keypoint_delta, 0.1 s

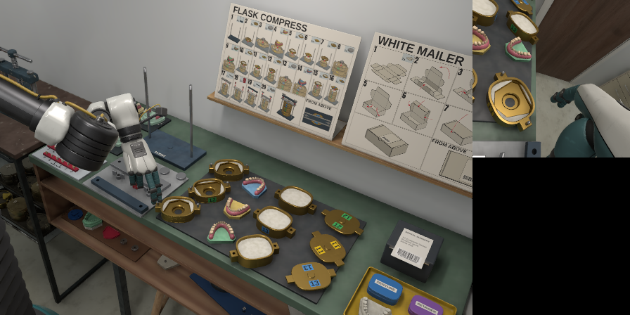R -203 836 985, 0 100 2, 51 2 -86, 96, tips 15 -12 123, 23 106 124, 6 106 125, -10 40 67, -21 39 60. Base. Camera 934, 3 59 80, 100 -5 0

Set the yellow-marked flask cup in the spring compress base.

R499503495501501496497497494t500500500i499500500m499500500r500500500l500500500 B500500500
